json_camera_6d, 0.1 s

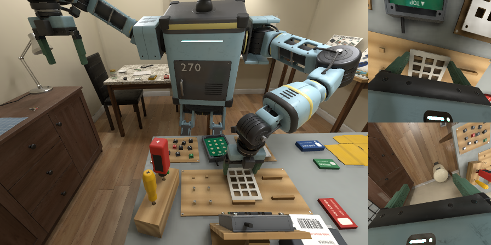R -380 -202 544, 3 84 53, 98 7 -16, 110. L 203 176 610, 3 76 65, 100 -3 -2, 96. Base. Camera 510, -3 -85 -53
{"right": {"position": [-0.380, -0.202, 0.544], "rotation": [0.171, -0.531, 0.830, 0.985, 0.067, -0.160], "gripper": 0.110}, "left": {"position": [0.203, 0.176, 0.610], "rotation": [-0.005, -0.652, 0.758, 0.999, -0.029, -0.019], "gripper": 0.096}, "base": [0.000, 0.000, 0.000]}

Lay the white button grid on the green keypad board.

{"right": {"position": [-0.380, -0.203, 0.544], "rotation": [0.171, -0.531, 0.830, 0.985, 0.067, -0.160], "gripper": 0.110}, "left": {"position": [0.201, 0.148, 0.600], "rotation": [-0.005, -0.652, 0.758, 0.999, -0.028, -0.018], "gripper": 0.090}, "base": [0.000, 0.000, 0.000]}
